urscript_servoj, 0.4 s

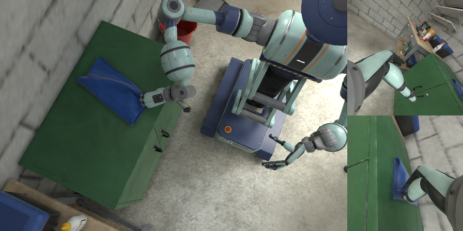R joints -44 113 39 116 46 -100 72, 479 -528 928, -21 -57 -80, 77 -60 22, 0, tips 15 38 123, 16 57 124, 7 44 67, -10 42 59. L joints 25 23 -20 134 43 -75 89, 480 27 927, 7 -93 -36, -97 -14 19, 96, tips 15 12 123, 21 -106 124, 4 -106 125, -13 -107 122. Torso joints 263. Camera 784 -255 2058, -24 -11 -96, -40 91 -1
servoj([-0.7763, 1.9669, 0.6819, 2.0298, 0.7959, -1.7393, 1.2589]) # right
rq_move(255) # right
set_thumb([0.015, 0.038, 0.123]) # right
set_index([0.016, 0.057, 0.124]) # right
set_middle([0.007, 0.044, 0.067]) # right
set_ring([-0.010, 0.042, 0.059]) # right
servoj([0.4313, 0.3952, -0.3454, 2.3458, 0.7473, -1.3051, 1.5616]) # left
rq_move(0) # left
set_thumb([0.015, 0.012, 0.123]) # left
set_index([0.021, -0.106, 0.124]) # left
set_middle([0.004, -0.106, 0.125]) # left
set_ring([-0.013, -0.107, 0.122]) # left
set_torso([0.263])

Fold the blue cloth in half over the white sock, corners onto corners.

servoj([-0.7672, 1.9801, 0.6374, 2.0328, 0.7955, -1.7172, 1.2925]) # right
set_index([0.016, 0.056, 0.124]) # right
set_middle([0.007, 0.045, 0.066]) # right
servoj([0.4297, 0.3955, -0.3460, 2.3454, 0.7463, -1.3034, 1.5606]) # left
